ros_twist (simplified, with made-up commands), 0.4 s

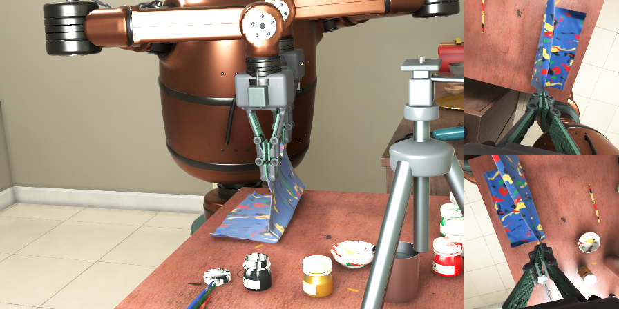R 598 -216 141, 0 0 -100, 71 71 0, 2. L 391 -68 147, 0 0 -100, -70 -71 0, 2. Camera 1716 -796 511, -88 40 -26, 43 90 -7

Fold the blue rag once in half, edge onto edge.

right_twist: {linear: {x: -0.062, y: -0.063, z: -0.078}, angular: {x: 0.00, y: 0.00, z: 0.00}}
right_gripper: {position: 0.000}
left_twist: {linear: {x: -0.057, y: -0.057, z: -0.052}, angular: {x: 0.00, y: 0.00, z: 0.00}}
left_gripper: {position: 0.000}
